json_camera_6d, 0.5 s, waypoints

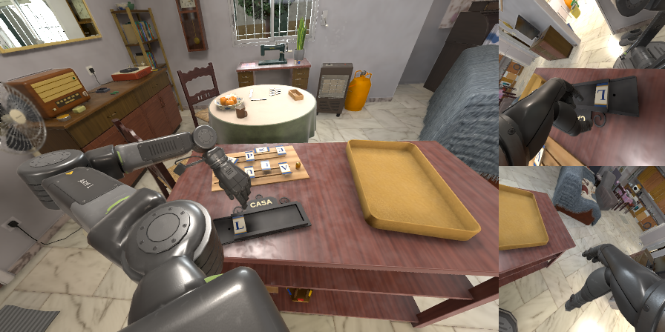R 434 75 97, 7 77 64, 88 -35 32, 96, tips 15 -12 123, 21 106 124, 4 106 125, -13 107 122, -28 104 102. L -38 114 590, 17 72 68, -70 -40 59, 27, tips 15 -17 124, 15 -76 125, 6 -43 75, -10 -40 67, -21 -39 60. Base. Head 62 38. Camera 1339, -8 -76 -64
{"right": {"position": [0.434, 0.075, 0.097], "rotation": [-0.473, -0.535, 0.700, 0.878, -0.353, 0.323], "gripper": 0.096, "thumb": [0.015, -0.012, 0.123], "index": [0.021, 0.106, 0.124], "middle": [0.004, 0.106, 0.125], "ring": [-0.013, 0.107, 0.122], "little": [-0.028, 0.104, 0.102]}, "left": {"position": [-0.038, 0.114, 0.590], "rotation": [-0.691, 0.576, -0.438, -0.704, -0.396, 0.589], "gripper": 0.027, "thumb": [0.015, -0.017, 0.124], "index": [0.015, -0.076, 0.125], "middle": [0.006, -0.043, 0.075], "ring": [-0.010, -0.040, 0.067], "little": [-0.021, -0.039, 0.060]}, "base": [0.000, 0.000, 0.000], "head": [1.078, 0.655]}

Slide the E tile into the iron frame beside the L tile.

{"right": {"position": [0.434, 0.075, 0.097], "rotation": [-0.473, -0.536, 0.699, 0.878, -0.352, 0.324], "gripper": 0.096, "thumb": [0.015, -0.012, 0.123], "index": [0.021, 0.106, 0.124], "middle": [0.004, 0.106, 0.125], "ring": [-0.013, 0.107, 0.122], "little": [-0.028, 0.104, 0.102]}, "left": {"position": [-0.006, 0.073, 0.635], "rotation": [-0.099, 0.644, -0.758, -0.990, 0.012, 0.139], "gripper": 0.027, "thumb": [0.015, -0.017, 0.124], "index": [0.015, -0.076, 0.125], "middle": [0.006, -0.043, 0.075], "ring": [-0.010, -0.039, 0.066], "little": [-0.021, -0.039, 0.060]}, "base": [0.000, 0.000, 0.000], "head": [1.075, 0.655]}
